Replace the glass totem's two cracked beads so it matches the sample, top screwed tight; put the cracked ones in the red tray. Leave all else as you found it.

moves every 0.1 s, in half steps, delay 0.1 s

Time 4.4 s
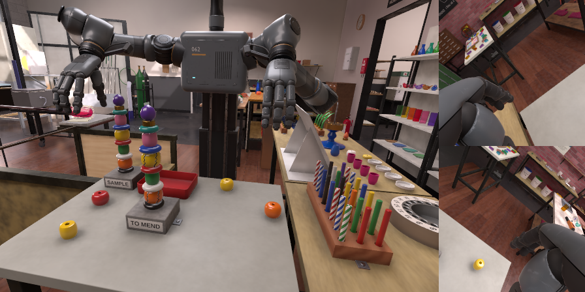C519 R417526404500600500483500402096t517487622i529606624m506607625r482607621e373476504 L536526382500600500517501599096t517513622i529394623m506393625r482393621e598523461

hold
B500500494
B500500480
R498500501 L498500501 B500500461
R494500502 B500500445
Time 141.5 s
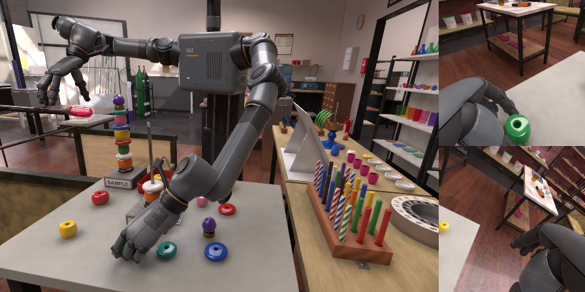C519 R386526432499600500457500410096t517487622i529606623m506607625r482607621e371476540 L458597355459587528544492589020t517479624i526427625m506456575r487460567e540509420

Lt501494499i500506499m500500499r500500499
Lt501487497i499512497m500500497r500500497
Lt502479495i499517495
L501492502m500500497r500500497
L501480502t503480495i499518495m500500497r500500497
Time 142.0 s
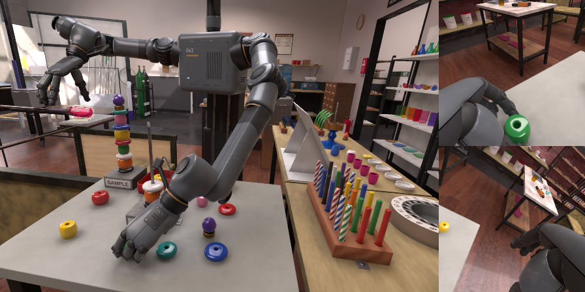C519 R386526432500600500457500410096t517487622i529606623m506607625r482607621e371476540 L458597355459587528544492589018t516477623i526430625m506456573r487460565e540509420

L500458500m500500497r500500497
L501434502500502500500m500500497r500500497
L505416507500504500500m500500497r500500497
L509408518500508500500
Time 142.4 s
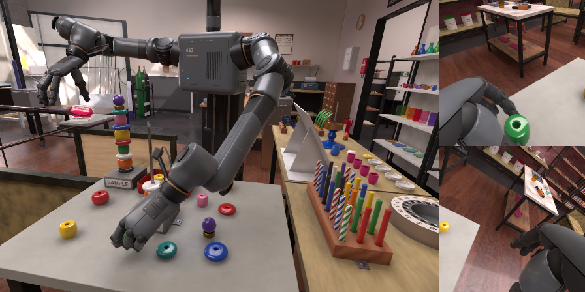C519 R386526432500600500457500410096t517487622i529606623m506607625r482607621e371476540 L458589355459587528544492589017t515477623i526430625m506456569r487460561e544501417

L514406525500512500500m500500497r500499497
L516406530502514499500e541424495
L516406532502516499500m500500497
L517406534502516499500r500499499
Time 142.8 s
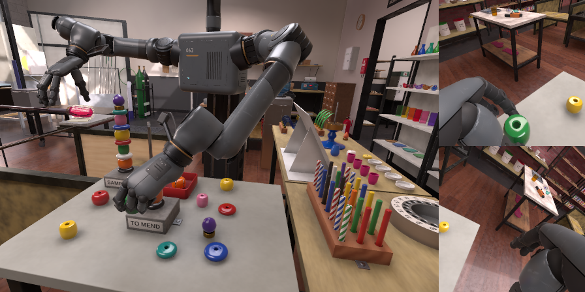C519 R386526432500600500457500410096t517487622i529606623m506607625r482607621e371476540 L460572359461587530550492586017t515477623i526430625m506456567r487459558e553483414

L517408534502516499500
L515406535502518499500m500499499r500499499
L515406535503518501500
L516406532501516502500
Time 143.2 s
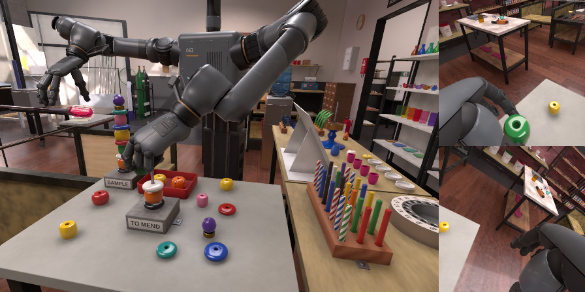C519 R386526432500600500457500410096t517487622i529606623m506607625r482607621e371476540 L465549368466587535561492579017t515477623i526430625m506456564r487458557e561468417

L516410532500516500500
L516414530502516499500
L512430526502512499500t505481496i498519495
L508452516502508499500
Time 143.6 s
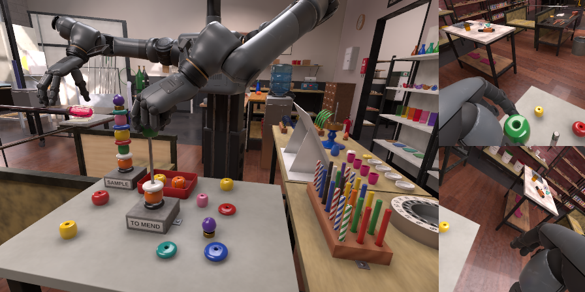C519 R386526432500600500457500410096t517487622i529606623m506607625r482607621e371476540 L468530375469587539569492572018t515477623i526430625m506455564r486458556e568457422

L503474509502506499500
L501488502
hold
hold
